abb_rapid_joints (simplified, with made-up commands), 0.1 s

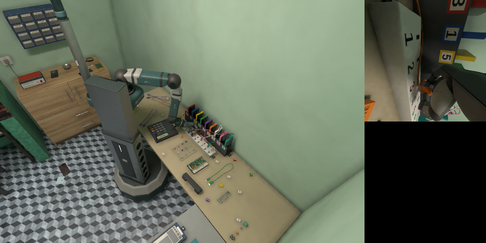R joints 75 84 106 -73 -61, 177 -506 45, -35 -71 -61, 86 -50 9, 2, tips 14 35 105, 19 60 107, 7 45 63. Torso joints 806. Base. Camera -798 -754 1249, 64 24 -73, 37 -93 1
MoveAbsJ [74.5,83.5,105.6,-73.4,-60.5], v10, fine, tool0;
g_MoveTo 2.3;
Set_thumb [13.9,35.1,105.0];
Set_index [18.7,59.7,107.3];
Set_middle [6.7,45.1,62.9];
Set_torso [806.2];
Set_base [0.0,0.0,0.0];

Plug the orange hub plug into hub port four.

MoveAbsJ [74.9,81.9,106.4,-69.1,-56.0], v200, fine, tool0;
g_MoveTo 0.0;
Set_thumb [18.3,50.6,96.5];
Set_index [21.0,43.5,97.3];
Set_middle [6.7,45.2,62.4];
